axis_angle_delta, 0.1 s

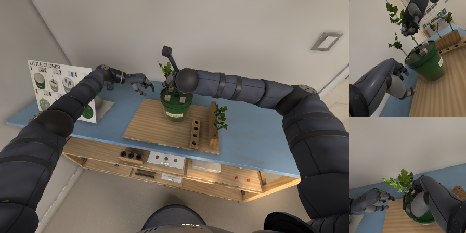R 629 -4 246, 45 62 -64, 81 -59 -1, 0, tips 17 37 106, 19 52 108, 7 43 67, -10 41 60, -22 40 55. L 696 94 149, 7 -45 -89, -15 88 -45, 22, tips 15 -21 124, 15 -73 125, 6 -43 74, -10 -40 66, -21 -39 59. Camera 129 -6 562, 67 -5 -74, -8 -100 0

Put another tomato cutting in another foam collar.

right position: 0.0 -0.1 -1.8; thumb: 0.0 0.3 -0.1; index: 0.0 -0.2 -0.1; middle: 0.0 0.0 0.1; ring: 0.0 0.0 0.0; little: 0.0 0.0 0.0
left position: 0.0 0.0 0.0; gripper: 2.2; thumb: 0.0 0.0 0.0; index: 0.0 0.1 -0.1; middle: 0.0 0.0 0.0; ring: 0.0 0.0 0.0; little: 0.0 0.0 0.0
